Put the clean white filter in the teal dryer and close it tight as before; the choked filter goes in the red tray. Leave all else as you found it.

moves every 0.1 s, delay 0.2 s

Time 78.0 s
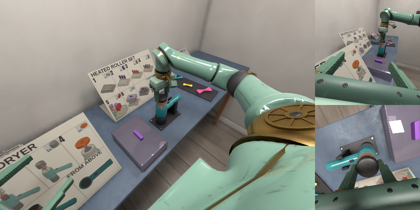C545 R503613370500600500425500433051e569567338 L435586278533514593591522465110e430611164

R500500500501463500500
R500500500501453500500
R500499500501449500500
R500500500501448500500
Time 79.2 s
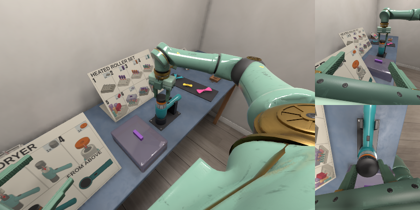C545 R504613370502600499596498473051e569556341 L435586278533514593591522465110e429611164

R499500500501448502500
R499500500500448503500
R499500500500448502500
R499500500499448502500
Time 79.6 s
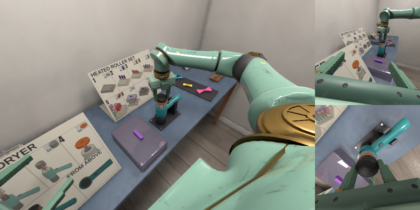C545 R504613370502600501586498551051e570553342 L435586278533514593591522465110e429611164

R499500500499448502500
R499500500499448502500
R499500500499448501500
R499500500499448501500
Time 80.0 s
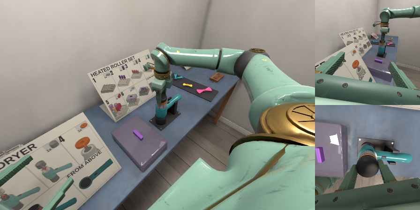C545 R504613370501600501523499597051e570551342 L435586278533514593591522465110e429611164

R499500500499448501500
R500500500500448500500
R500500500500448500500
R499500501500448500500
